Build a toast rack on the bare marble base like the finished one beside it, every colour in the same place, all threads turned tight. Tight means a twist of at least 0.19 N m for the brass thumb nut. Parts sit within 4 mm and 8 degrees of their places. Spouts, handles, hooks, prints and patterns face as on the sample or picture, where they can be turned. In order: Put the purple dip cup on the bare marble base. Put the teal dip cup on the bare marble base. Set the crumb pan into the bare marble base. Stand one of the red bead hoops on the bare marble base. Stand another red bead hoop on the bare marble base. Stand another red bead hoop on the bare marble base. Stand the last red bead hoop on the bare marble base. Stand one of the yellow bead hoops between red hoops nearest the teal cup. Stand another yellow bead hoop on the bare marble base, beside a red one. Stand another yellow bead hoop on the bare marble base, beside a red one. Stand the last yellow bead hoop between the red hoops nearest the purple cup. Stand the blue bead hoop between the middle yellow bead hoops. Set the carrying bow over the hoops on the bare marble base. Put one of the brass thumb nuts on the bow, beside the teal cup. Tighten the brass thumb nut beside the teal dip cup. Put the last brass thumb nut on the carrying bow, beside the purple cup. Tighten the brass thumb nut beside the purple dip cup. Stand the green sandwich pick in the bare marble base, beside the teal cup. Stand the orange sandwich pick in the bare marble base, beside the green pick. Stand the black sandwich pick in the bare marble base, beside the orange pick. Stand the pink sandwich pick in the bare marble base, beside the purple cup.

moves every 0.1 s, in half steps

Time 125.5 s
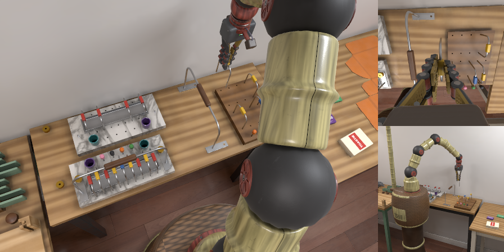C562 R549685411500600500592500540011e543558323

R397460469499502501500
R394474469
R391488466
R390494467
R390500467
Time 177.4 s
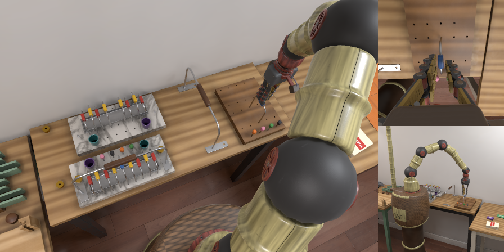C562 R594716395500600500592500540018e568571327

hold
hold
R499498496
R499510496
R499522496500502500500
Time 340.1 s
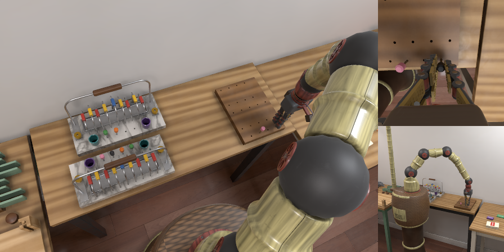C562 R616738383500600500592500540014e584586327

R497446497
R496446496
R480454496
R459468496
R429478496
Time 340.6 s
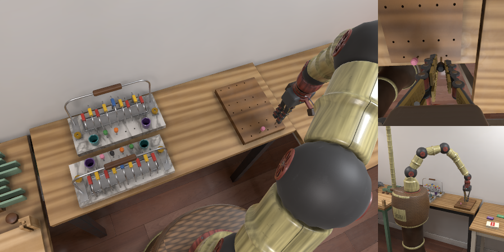C562 R611727382500600500592500540013e580578323

R404482492
R390486488
R385488485
R385490488
R386492489
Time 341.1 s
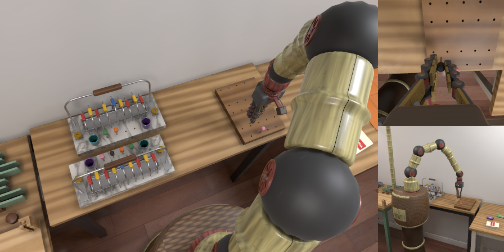C562 R582725380501600500592499540013e564570323

R386494489
R385494488
R383494489
R383494489
R385494488
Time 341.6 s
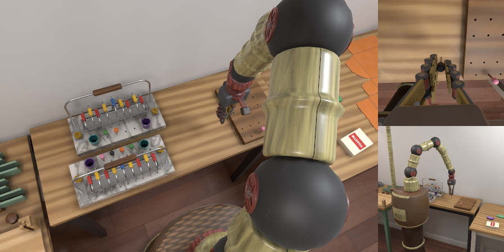C562 R552724377501600500592499540013e548566322

R385494488
R384494491
R384494491
R385494488
R385494488
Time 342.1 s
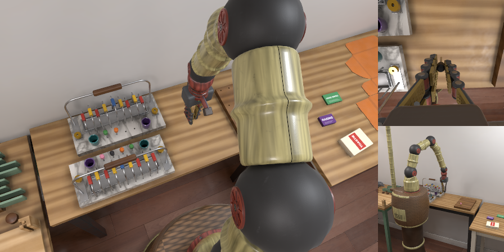C562 R523723375501600500592499540013e531565320

R385494488
R385496488
R384496491
R384496491
R386496492
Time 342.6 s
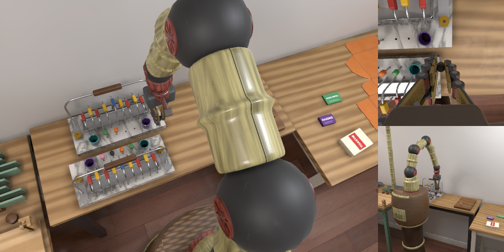C562 R493723372501600500592499540013e514566318

R387500491
R389506490
R394510490501502501500
R413516492
R435522496
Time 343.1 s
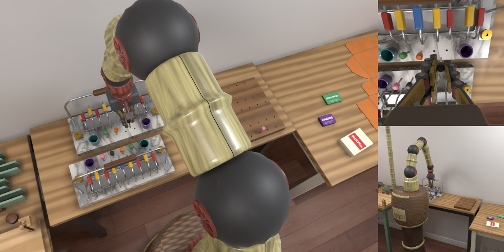C562 R466726369501600500592499539013e498570317

R465524497
R486522499
R500516500
R504510499
hold
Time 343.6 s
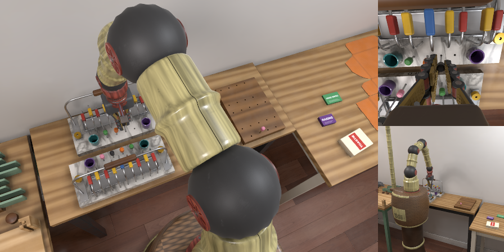C562 R463731369500600500592500539013e494575319

R501498499
hold
hold
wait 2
R504496499
R507496499
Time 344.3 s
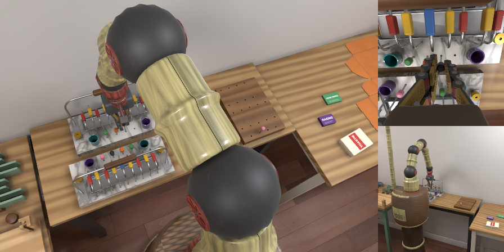C562 R463731369500600500592499539013e494575319

hold
hold
hold
R501498499
R500500500
R500502500
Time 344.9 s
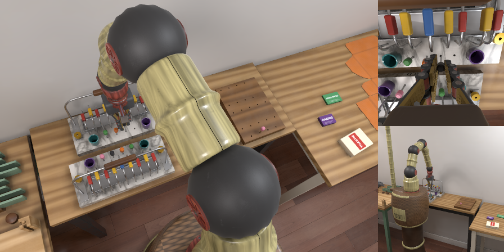C562 R463732370500600500592499539013e494576319

R501502499
hold
hold
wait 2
R501500499
R501506499
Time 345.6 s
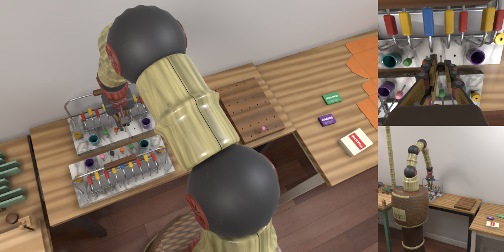C562 R463732370500600500592499539013e494576319

R501510499
R501510499
R504508499
R506508497500500503500
R506508497
